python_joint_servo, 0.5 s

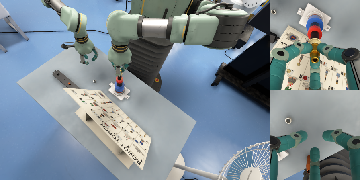R joints 90 57 -94 127 -126 105 29, 393 -258 129, 0 0 -100, -99 -13 0, 30, tips 0 -23 146, 20 12 147, -19 11 147. L joints 116 6 -107 96 -92 90 -169, 443 -38 240, 0 0 -100, -71 70 0, 11, tips 0 13 147, 12 -7 146, -12 -7 146. Torso joints 320. Base. Camera 746 103 744, -43 -6 -90, -39 91 12
right.servo_j([1.576, 0.994, -1.637, 2.213, -2.193, 1.840, 0.506])
right.gripper.move(0.030)
right.move_thumb(0.000, -0.023, 0.146)
right.move_index(0.020, 0.012, 0.147)
right.move_middle(-0.019, 0.011, 0.147)
left.servo_j([2.024, 0.113, -1.863, 1.671, -1.599, 1.567, -2.950])
left.gripper.move(0.011)
left.move_thumb(0.000, 0.013, 0.147)
left.move_index(0.012, -0.007, 0.146)
left.move_middle(-0.012, -0.007, 0.146)
torso.move(0.320)
base.move(0.000, 0.000, 0.000)

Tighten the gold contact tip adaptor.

right.gripper.move(0.029)
right.move_index(0.019, 0.011, 0.147)
right.move_middle(-0.020, 0.011, 0.147)
left.servo_j([2.016, 0.118, -1.851, 1.671, -1.608, 1.574, -1.975])
left.gripper.move(0.024)
left.move_thumb(0.000, 0.020, 0.147)
left.move_index(0.017, -0.010, 0.146)
left.move_middle(-0.017, -0.010, 0.146)
